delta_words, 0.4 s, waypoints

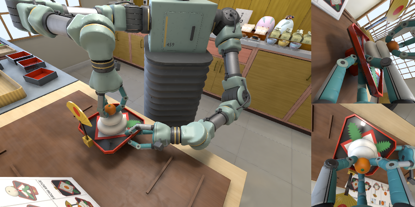R -136 353 397, 0 100 -1, 77 -1 -64, 33, tips 0 -23 145, 15 16 144, -27 9 146. L -74 437 354, -99 12 8, -12 -99 1, 1, tips 0 9 145, 7 -7 147, -3 -7 146. Base. Camera 515, 3 63 78, 100 -5 0

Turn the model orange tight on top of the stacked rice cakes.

R left 1 down 1 close 16t501531482i467477471m543477468 L right 0 tipaway 0 open 38t500472480i465523465m530523467 B500500500
